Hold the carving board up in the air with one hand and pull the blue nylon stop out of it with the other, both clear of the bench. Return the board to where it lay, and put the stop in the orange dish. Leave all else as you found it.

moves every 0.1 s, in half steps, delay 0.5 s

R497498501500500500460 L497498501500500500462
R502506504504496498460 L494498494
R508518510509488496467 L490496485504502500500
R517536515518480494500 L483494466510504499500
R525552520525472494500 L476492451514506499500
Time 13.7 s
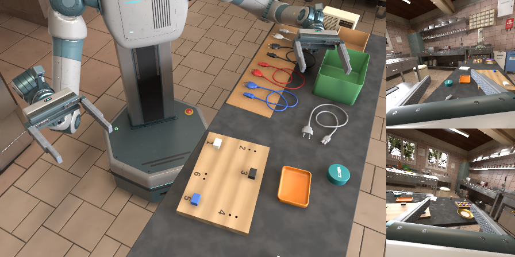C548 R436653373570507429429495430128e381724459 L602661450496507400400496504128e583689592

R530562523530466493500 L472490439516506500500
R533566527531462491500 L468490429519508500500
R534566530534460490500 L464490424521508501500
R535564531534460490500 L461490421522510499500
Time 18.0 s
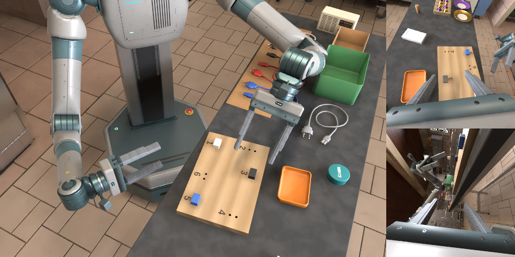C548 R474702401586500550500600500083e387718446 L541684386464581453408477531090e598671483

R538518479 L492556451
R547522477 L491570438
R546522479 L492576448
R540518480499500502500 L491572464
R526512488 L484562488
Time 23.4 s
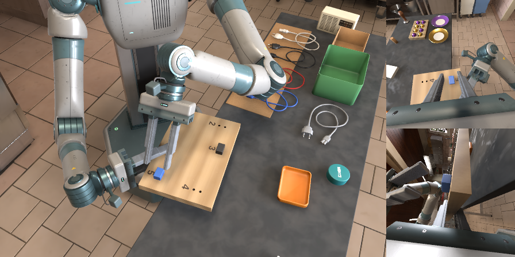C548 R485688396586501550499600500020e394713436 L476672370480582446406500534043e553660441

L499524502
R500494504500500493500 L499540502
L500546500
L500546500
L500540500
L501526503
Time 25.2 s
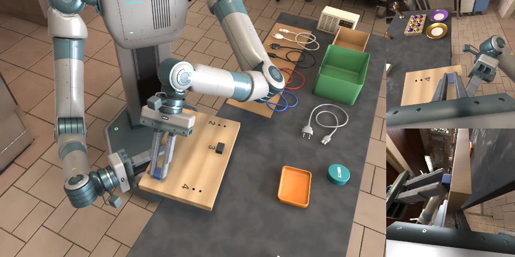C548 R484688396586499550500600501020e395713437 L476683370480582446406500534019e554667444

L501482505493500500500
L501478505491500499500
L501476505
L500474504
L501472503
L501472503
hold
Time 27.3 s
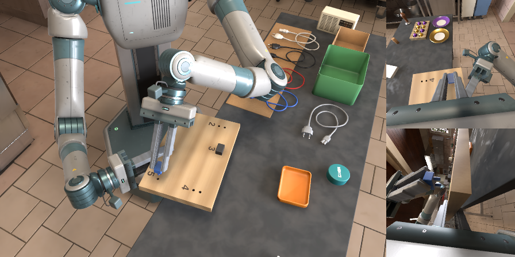C548 R484690396586499550500600500020e394714437 L477676370481580443406501533019e555663444

R498522503e508502502 L560498506
Re509500501 L530498504
hold
L503498502501498498500
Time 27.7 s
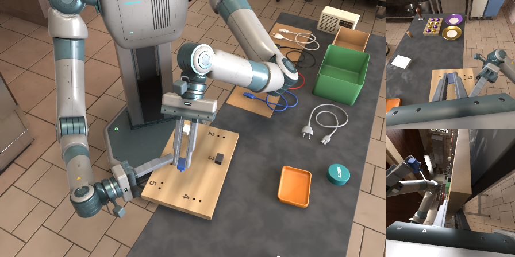C548 R485702396586499551501600501020e395716440 L495673371487580441402500522019e565662448

hold
hold
R499496502500500496500
hold
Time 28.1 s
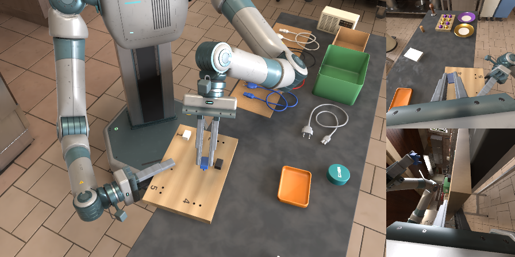C548 R485708396586499551501600499020e395716441 L507673371492580441401500513019e572663452

hold
hold
R499494502500500496540 L517498503500496500500
R498498503501500503540 L539500505500492500500
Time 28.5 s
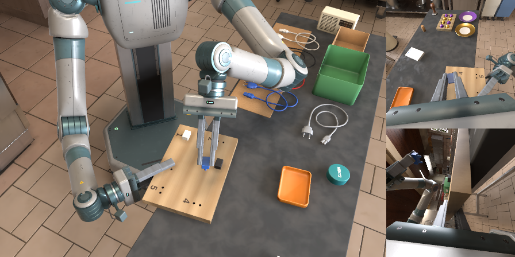C548 R485708396586499551502600499020e395716441 L507673371493580441401501512019e572662452

R482500515499500509540 L570504505500488500500
R461502530496500514540 L592506506502484501500
R435502550489500519540 L608506507502480501500
R424494559483500527513 L617506508502478501500
R442468549479500534500 L619508509500476500500
R473446533478498536500e451472473 L621508508500476500500
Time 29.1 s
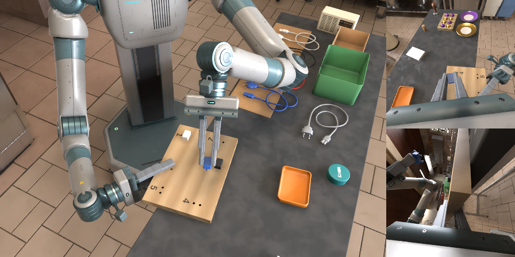C548 R485708396586499550502600499020e395716441 L509673371494581441401501511019e573662453

R509440512481498531500e489466452 L621510508500476500500
R533450499486498524500e519468446 L621512508501476498500
R554468488e542474450 L621514508501476498500
R568482480496500507500e556480457 L619520509501476498500
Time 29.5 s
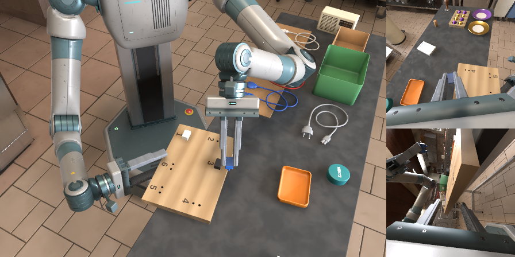C548 R477708402586510550491600495065e385717445 L525675372499581441400500501019e581663459

R576490476e565484462 L611534509502476501500
R581496474e569486467 L603552508502476501500
R582498472e568484469 L589568507500480500500
R581498474e570482470 L571574506500484500500
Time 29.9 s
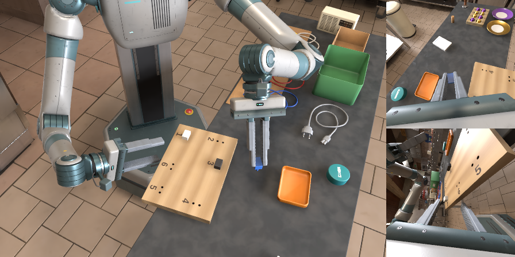C548 R475700405582530548474595485065e380713440 L544677373507581442401500488019e589663467

R576498476e564482471 L552570506500488500500
R567498478e557484476 L535556505500490500500
R547496484e541488483 L519534504
hold
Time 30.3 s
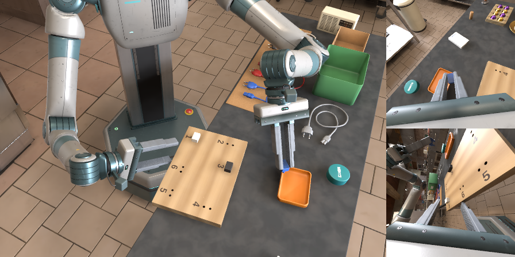C548 R488698401581534548471594483066e391710433 L564683374515582445403500474019e596665476

hold
hold
hold
hold
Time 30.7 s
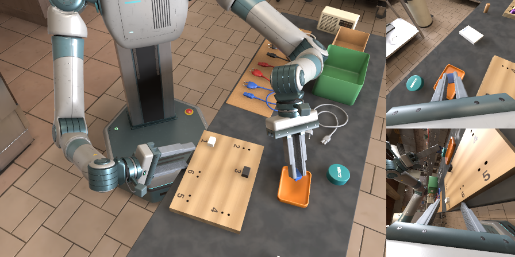C548 R499698397581534548471594483066e400707429 L572694375518582446405499467019e597670481

hold
hold
L497498498
hold
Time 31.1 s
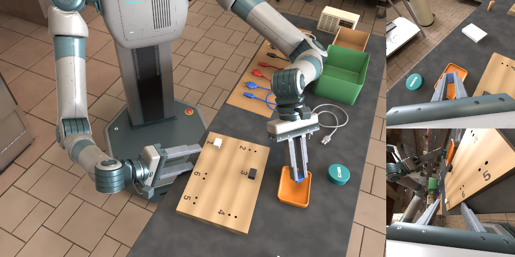C548 R502698396581534548471594483066e401707428 L573695375519582446406500466019e597670482

hold
L497496501
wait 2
R481492507 L499510502
R460484516 L500524500
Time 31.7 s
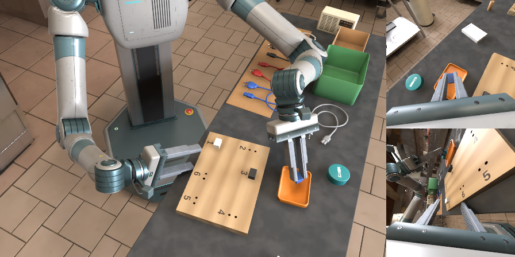C548 R502698396581534547471594483066e401707429 L573695374519582446406500467019e597670481

R431474526 L500534500
R413468532 L499536502499502497500
R413470532 L499532502
R428474527 L501526503
R455482520e473502510 L501516503500500500500
R477490512e491502504
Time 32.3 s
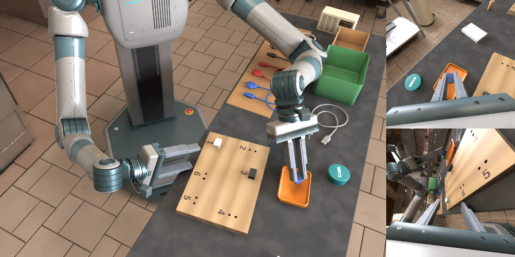C548 R499697397581534547471594483065e399707429 L573697374519582446406500467019e597671481

Re503500499
hold
hold
L499498502500500500527
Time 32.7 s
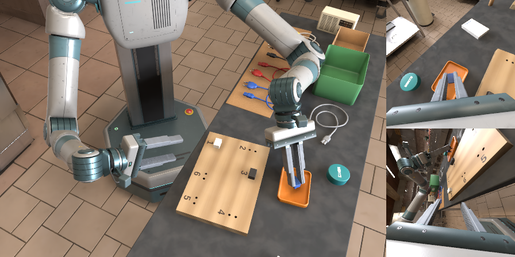C548 R487693401582534547471594483065e388709432 L573702374519582446405501467019e596673483

hold
hold
hold
hold
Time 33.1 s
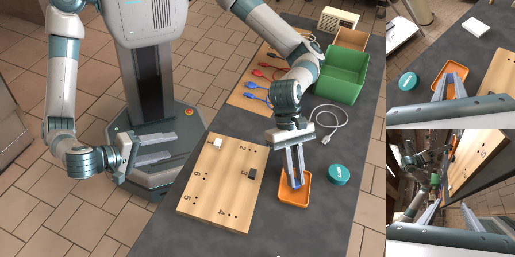C548 R484692402581534547471594483065e387709433 L573703374519582446406500467019e596674483

hold
L499494502
L499480502
L498458503
L493432515
L489412530
L481402547
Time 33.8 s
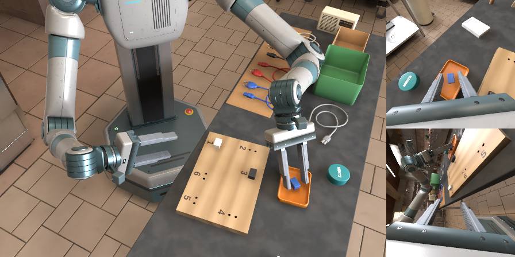C548 R484692403581534547471594483065e387709433 L573703374519582446406500467046e596674483

L479406558
L480420556
L484440546
L489462530
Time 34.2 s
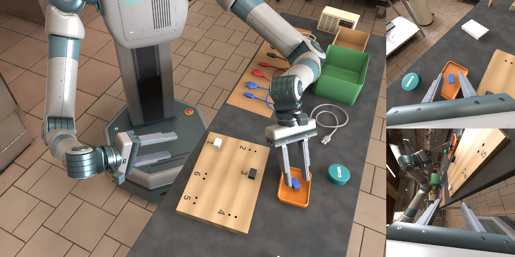C548 R484692402581534547471594483065e387709433 L573699375519582446406500467046e597672483

hold
hold
hold
hold
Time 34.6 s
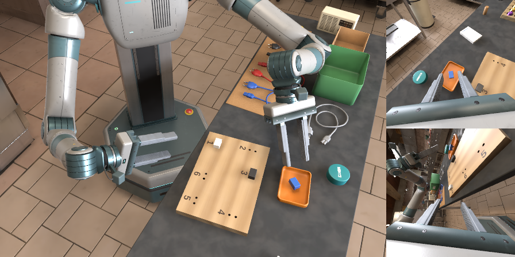C548 R484692403581534547471594483065e387709433 L570684383519582445406500467046e600666483

hold
hold
hold
hold
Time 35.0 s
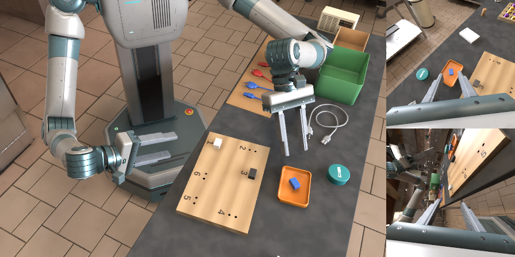C548 R484692403581534547471594483065e387709433 L569680386519582446406500467046e601664483

hold
hold
hold
hold
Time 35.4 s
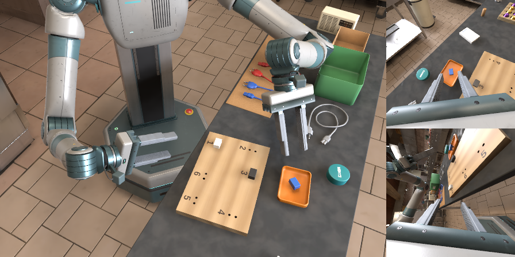C548 R484692403581534547471594483065e387709433 L569680386519582446406500467046e601664483

hold
hold
hold
hold
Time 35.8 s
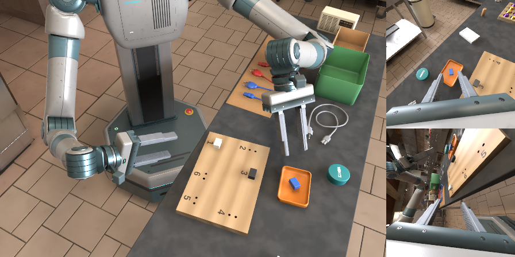C548 R484692403581534547471594483065e387709433 L569680386519582446406500467046e601664483

done
